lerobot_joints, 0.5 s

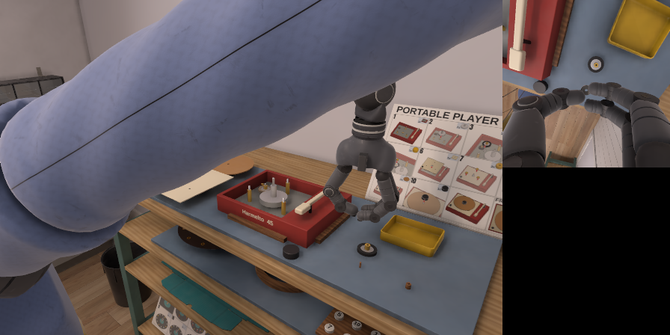R joints 143 52 -142 117 -70 23 -141, 651 -410 125, 0 1 -100, 28 -96 -1, 1, tips 0 -14 158, 15 12 160, -15 8 159. Torso joints 567. Base. Camera 29 -657 506, 69 61 -39, 65 -76 -3
{"j1.pos": 143.2, "j2.pos": 52.1, "j3.pos": -142.5, "j4.pos": 117.5, "j5.pos": -69.8, "j6.pos": 23.2, "j7.pos": -141.2, "grip.pos": 1, "thumb_x.pos": 0.0, "thumb_y.pos": -13.6, "thumb_z.pos": 158.2, "index_x.pos": 15.2, "index_y.pos": 12.3, "index_z.pos": 159.9, "middle_x.pos": -15.2, "middle_y.pos": 7.9, "middle_z.pos": 159.2, "t1.pos": 567.2, "forward.pos": 0.0, "left.pos": 0.0, "turn_left.pos": 0.0}

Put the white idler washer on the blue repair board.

{"j1.pos": 146.1, "j2.pos": 63.3, "j3.pos": -146.7, "j4.pos": 116.0, "j5.pos": -76.6, "j6.pos": 18.2, "j7.pos": -137.9, "grip.pos": 0, "thumb_x.pos": 0.0, "thumb_y.pos": -11.8, "thumb_z.pos": 157.2, "index_x.pos": 15.2, "index_y.pos": 10.0, "index_z.pos": 158.7, "middle_x.pos": -15.2, "middle_y.pos": 8.2, "middle_z.pos": 159.3, "t1.pos": 566.8, "forward.pos": 0.0, "left.pos": 0.0, "turn_left.pos": 0.0}
